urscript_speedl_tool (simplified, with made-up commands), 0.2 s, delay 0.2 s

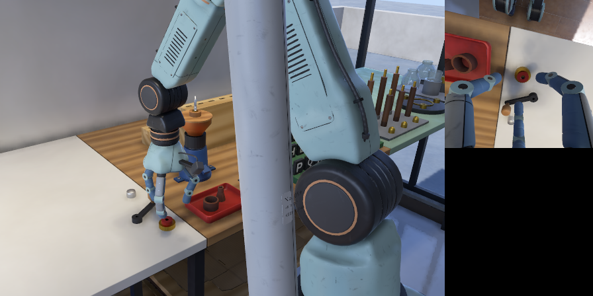R -108 492 774, 1 100 0, -93 1 -38, 67, tips 0 -42 146, 36 20 147, -36 20 147. Base. Camera 552, 1 42 91, 100 -3 0

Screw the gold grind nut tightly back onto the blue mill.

speedl(in_tool([0.001, 0.000, 0.007, 0.00, 0.00, 0.00]), a=5)
rq_move(134)
set_thumb([0.000, 0.000, 0.000])
set_index([0.000, 0.000, 0.000])
set_middle([0.000, 0.000, 0.000])
set_base([0.000, 0.000, 0.00])
